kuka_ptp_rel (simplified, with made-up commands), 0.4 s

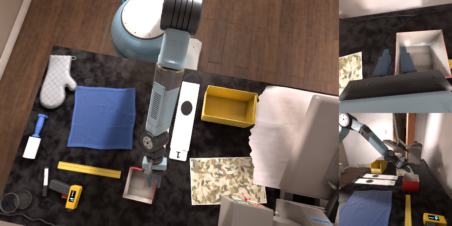R joints 82 47 -9 88 129 11 52, 202 -910 135, 10 -78 -62, -99 -12 0, 26. Camera 252 -818 1106, -4 22 -97, 98 19 0

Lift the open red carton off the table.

PTP_REL {A1 -8.91, A2 5.79, A3 -11.23, A4 -2.15, A5 12.76, A6 -0.24, A7 0.83}
